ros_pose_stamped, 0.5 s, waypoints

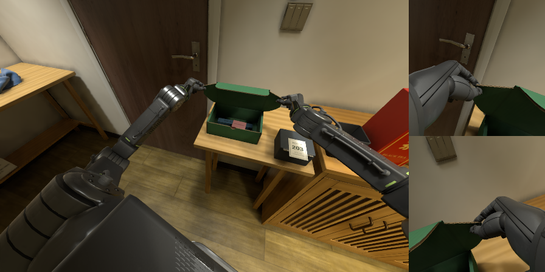R 706 66 174, 42 78 -46, 91 -37 21, 0, tips 11 35 104, 14 44 105, 5 38 53, -8 34 48, -18 34 43. L 624 368 173, 76 -46 -45, -59 -78 -21, 0, tips 11 -41 103, 14 -49 104, 5 -37 55, -8 -33 50, -18 -33 45. Base. Camera 120 44 508, 57 37 -73, 54 -84 0
right_pose: {position: {x: 0.7064, y: 0.0661, z: 0.1738}, orientation: {x: -0.676, y: -0.521, z: -0.475, w: 0.213}}
right_gripper: {position: 0.0000}
right_thumb: {thumb_x: 0.0113, thumb_y: 0.0351, thumb_z: 0.1039}
right_index: {index_x: 0.0143, index_y: 0.0437, index_z: 0.1054}
right_middle: {middle_x: 0.0054, middle_y: 0.0378, middle_z: 0.0527}
right_ring: {ring_x: -0.0080, ring_y: 0.0343, ring_z: 0.0481}
right_little: {little_x: -0.0181, little_y: 0.0342, little_z: 0.0433}
left_pose: {position: {x: 0.6241, y: 0.3676, z: 0.1730}, orientation: {x: 0.788, y: -0.325, z: 0.517, w: 0.079}}
left_gripper: {position: 0.0000}
left_thumb: {thumb_x: 0.0108, thumb_y: -0.0408, thumb_z: 0.1025}
left_index: {index_x: 0.0136, index_y: -0.0494, index_z: 0.1044}
left_middle: {middle_x: 0.0054, middle_y: -0.0366, middle_z: 0.0547}
left_ring: {ring_x: -0.0080, ring_y: -0.0334, ring_z: 0.0495}
left_little: {little_x: -0.0177, little_y: -0.0329, little_z: 0.0446}
base: {forward: 0.0000, left: 0.0000, turn_left: 0.000}

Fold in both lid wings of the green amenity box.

right_pose: {position: {x: 0.6758, y: 0.0722, z: 0.1643}, orientation: {x: -0.749, y: -0.354, z: -0.535, w: 0.164}}
right_thumb: {thumb_x: 0.0187, thumb_y: 0.0672, thumb_z: 0.0849}
right_index: {index_x: 0.0209, index_y: 0.0121, index_z: 0.0844}
right_middle: {middle_x: 0.0054, middle_y: 0.0373, middle_z: 0.0534}
right_ring: {ring_x: -0.0085, ring_y: 0.0349, ring_z: 0.0476}
right_little: {little_x: -0.0181, little_y: 0.0351, little_z: 0.0423}
left_pose: {position: {x: 0.6016, y: 0.3469, z: 0.1625}, orientation: {x: 0.817, y: -0.142, z: 0.559, w: 0.015}}
left_thumb: {thumb_x: 0.0174, thumb_y: -0.0680, thumb_z: 0.0852}
left_index: {index_x: 0.0196, index_y: -0.0208, index_z: 0.0879}
left_middle: {middle_x: 0.0053, middle_y: -0.0371, middle_z: 0.0536}
left_ring: {ring_x: -0.0080, ring_y: -0.0344, ring_z: 0.0479}
left_little: {little_x: -0.0178, little_y: -0.0339, little_z: 0.0440}
base: {forward: -0.0001, left: 0.0000, turn_left: 0.000}
